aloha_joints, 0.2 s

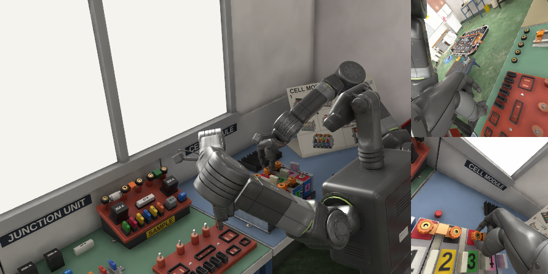R joints 141 17 -106 115 90 -86 113, 444 -26 977, 0 0 -100, 94 -33 0, 8, tips 9 30 123, 17 62 125, 7 45 63, -10 43 56, -22 42 51. L joints 164 46 -143 113 133 -115 -171, 328 331 1004, 0 0 -100, 83 -56 0, 20, tips 15 -22 124, 15 -71 126, 7 -43 74, -10 -40 66, -22 -39 59. Torso joints 174. Base. Camera -412 1020 1724, 68 -61 -41, -69 -72 -8
[2.870, 0.808, -2.492, 1.979, 2.322, -2.006, -2.976, 0.21, 0.015, -0.022, 0.124, 0.015, -0.071, 0.126, 0.007, -0.043, 0.074, -0.010, -0.040, 0.066, -0.022, -0.039, 0.059, 2.458, 0.290, -1.854, 2.000, 1.567, -1.498, 1.975, 0.09, 0.009, 0.030, 0.123, 0.017, 0.062, 0.125, 0.007, 0.045, 0.063, -0.010, 0.043, 0.056, -0.022, 0.042, 0.051, 0.174, 0.000, 0.000, 0.000]

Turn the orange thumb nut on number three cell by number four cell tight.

[2.870, 0.808, -2.492, 1.979, 2.322, -2.006, -2.976, 0.21, 0.015, -0.022, 0.124, 0.015, -0.072, 0.126, 0.007, -0.043, 0.074, -0.010, -0.040, 0.066, -0.021, -0.039, 0.059, 2.458, 0.286, -1.855, 1.996, 1.570, -1.502, 1.981, 0.00, 0.013, 0.036, 0.121, 0.017, 0.056, 0.123, 0.007, 0.045, 0.063, -0.011, 0.042, 0.056, -0.021, 0.041, 0.052, 0.174, 0.000, 0.000, 0.000]
